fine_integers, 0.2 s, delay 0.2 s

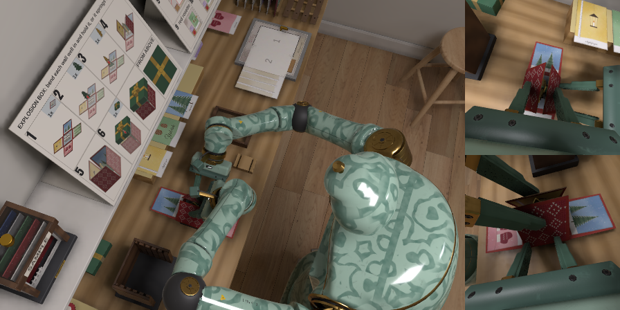R 545 -15 837, -5 61 -79, 100 10 1, 43. L 540 40 876, 57 5 -82, 9 -100 0, 43. Base. Camera 272 429 2077, 18 -43 -88, -91 -42 2
54532,-1513,83711,-17400,-19249,-6000,4291,54018,3974,87623,-29691,-1385,-9427,4259,0,0,0

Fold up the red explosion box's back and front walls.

54704,-2467,82975,-18978,-20964,-3784,11000,54007,4065,87452,-29704,-1391,-9378,4234,3,-5,1
